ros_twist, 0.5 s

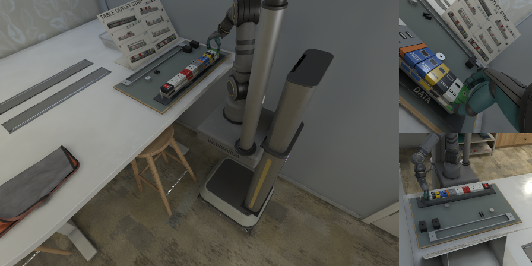R 371 -256 1060, 0 0 -100, 100 0 0, 42, tips 13 12 104, 18 66 105, 3 67 105. Base. Camera -219 618 1607, 42 -48 -77, -80 -59 -6

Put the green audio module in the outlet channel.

twist: {linear: {x: 0.051, y: -0.016, z: 0.064}, angular: {x: -0.08, y: -0.01, z: 0.00}}
gripper: {position: 0.064}
thumb: {thumb_x: 0.000, thumb_y: -0.026, thumb_z: 0.000}
index: {index_x: 0.000, index_y: 0.023, index_z: 0.000}
middle: {middle_x: 0.000, middle_y: 0.023, middle_z: 0.000}
cmd_vel: {linear: {x: 0.000, y: 0.000}, angular: {z: 0.000}}
